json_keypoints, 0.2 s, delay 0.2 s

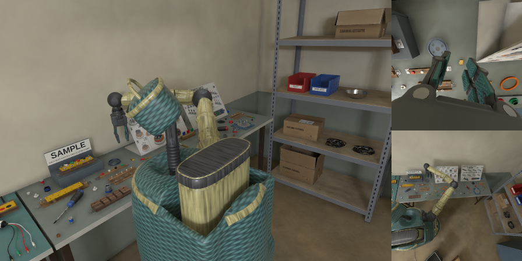R 739 -220 139, 0 0 -100, -38 -92 0, 38. Base. Camera -514 489 735, 63 -67 -39, -75 -66 -6
{"arm": {"points": [738.1, -220.2, 259.3, 749.7, -193.0, 139.4, 727.4, -247.0, 139.2]}, "base": [0.0, 0.0, 0.000]}

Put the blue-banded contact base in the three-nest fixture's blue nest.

{"arm": {"points": [738.6, -217.5, 263.8, 751.1, -188.7, 143.9, 727.0, -246.2, 143.8]}, "base": [0.2, 0.0, -0.001]}
